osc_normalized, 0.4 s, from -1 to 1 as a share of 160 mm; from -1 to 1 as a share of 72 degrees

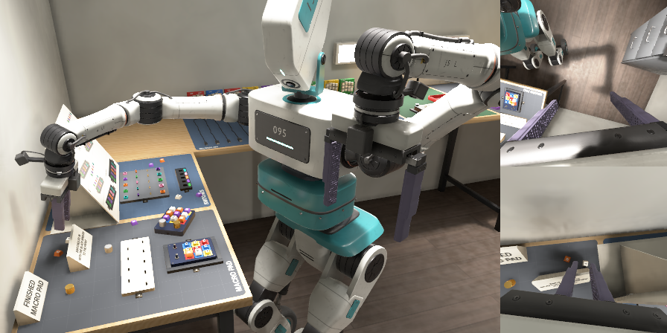R 636 -331 881, 8 -25 -97, -63 -76 14, 30. L 343 398 1126, 0 0 -100, 0 100 0, 128. Base. Camera 857 723 1492, -58 -69 -43, -76 65 -1

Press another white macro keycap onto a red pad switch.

[-0.013, -0.105, -0.226, 0.000, 0.000, 0.000, 0.54, 0.000, 0.000, 0.000, 0.000, 0.000, 0.000, -1.00, 0.000, 0.000, 0.000]
